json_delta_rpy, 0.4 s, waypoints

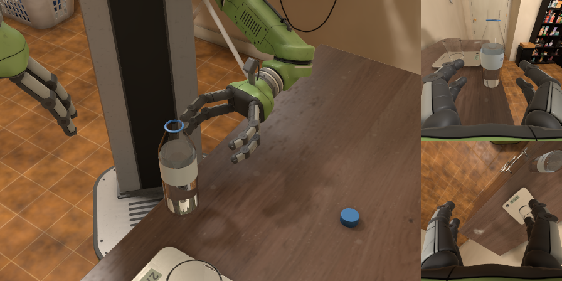R 600 -183 309, 0 0 -100, 0 100 0, 126, tips 18 -74 147, 18 74 147, -18 74 147, -18 -74 147. L 452 100 112, 62 -77 -14, -78 -63 0, 98, tips 18 57 146, 18 -57 147, -18 -57 147, -18 57 147. Camera 1196 1 770, -74 10 -67, 16 99 -4

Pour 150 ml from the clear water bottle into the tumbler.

{"right": {"position": {"x": -0.1, "y": 0.1, "z": 0.1}, "rotation": {"roll": 0.0, "pitch": -0.1, "yaw": 0.0}}, "left": {"position": {"x": 31.6, "y": -40.0, "z": -9.7}, "grip": 0.66, "thumb": {"thumb_x": 0.0, "thumb_y": -5.8, "thumb_z": 0.0}, "index": {"index_x": 0.0, "index_y": 8.8, "index_z": -0.1}, "middle": {"middle_x": 0.0, "middle_y": 8.8, "middle_z": -0.1}, "ring": {"ring_x": 0.0, "ring_y": -8.8, "ring_z": 0.0}}}
